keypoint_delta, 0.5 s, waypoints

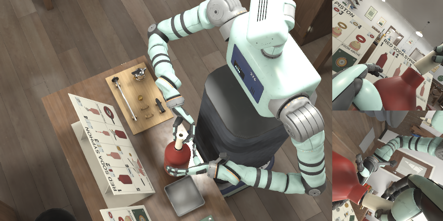R 76 1398 507, -28 39 -88, 95 -2 -32, 19, tips 13 23 104, 18 54 105, 3 54 105. L 79 1502 483, -66 9 75, 75 0 66, 81, tips 13 26 94, 18 -105 94, 3 -105 95. Base. Camera 1677, 2 91 40, 100 -2 0

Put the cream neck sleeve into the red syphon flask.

R501504501514505497487505506t501514496i499491497m500495498 L500501499500498501500498501t500500500i500500500m500500500 B500500500
